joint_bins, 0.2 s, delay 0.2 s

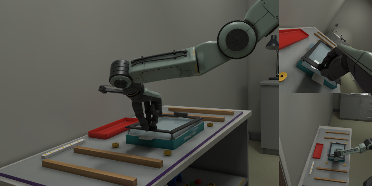R joints 2 42 41 -47 -99 108, 675 -192 91, -7 -19 -98, -35 -92 20, 9, tips 20 42 148, 31 70 150, 9 70 150, -14 52 68. Torso joints 709. Base. Camera 454 878 370, 22 -96 -15, -97 -22 -6

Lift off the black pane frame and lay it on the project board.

128 127 131 128 127 126 0 129 133 126 127 125 127 128 126 126 128 128 128 128 128 128 128
